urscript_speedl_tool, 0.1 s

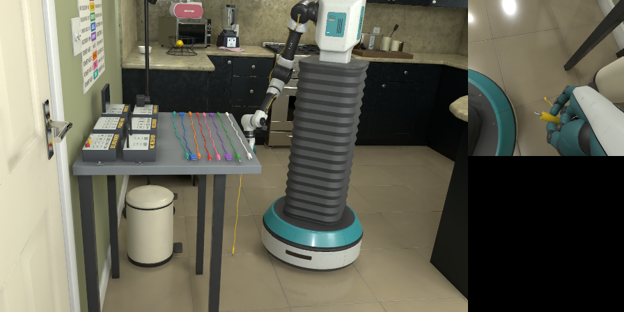R 166 804 2133, 47 85 25, -49 49 -72, 0, tips 10 61 113, 16 82 108, 6 46 74, -10 41 66, -22 39 60. Base. Camera 1338, 2 34 94, 100 -6 0

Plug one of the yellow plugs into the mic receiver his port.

speedl(in_tool([0.012, -0.006, -0.097, 0.15, 0.43, 0.10]), a=5)
rq_move(255)
set_thumb([0.000, 0.000, 0.000])
set_index([0.000, 0.000, 0.000])
set_middle([0.000, 0.000, 0.000])
set_ring([0.000, 0.000, 0.000])
set_little([0.000, 0.000, 0.000])
set_base([0.000, 0.000, 0.00])
